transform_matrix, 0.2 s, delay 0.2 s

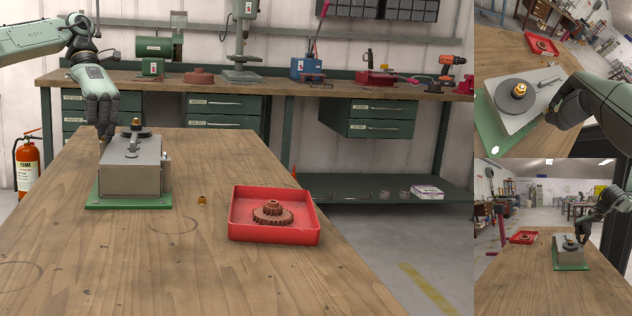R 407 -294 103, 0 0 -100, -70 -71 0, 3, tips 19 41 148, 21 71 150, 8 54 75, -13 51 68. Base. Camera -639 -775 364, 95 15 -26, 17 -98 6
matrix: 0.711 -0.704 -0.004 0.407 -0.704 -0.711 -0.001 -0.294 -0.002 0.004 -1.000 0.103; gripper: 0.003; thumb: 0.019 0.041 0.148; index: 0.021 0.071 0.150; middle: 0.008 0.054 0.075; ring: -0.013 0.051 0.068
base: 0.000 0.000 0.000

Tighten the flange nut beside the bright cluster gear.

matrix: 0.874 -0.486 -0.004 0.407 -0.486 -0.874 -0.001 -0.294 -0.003 0.003 -1.000 0.102; gripper: 0.005; thumb: 0.019 0.038 0.149; index: 0.021 0.072 0.150
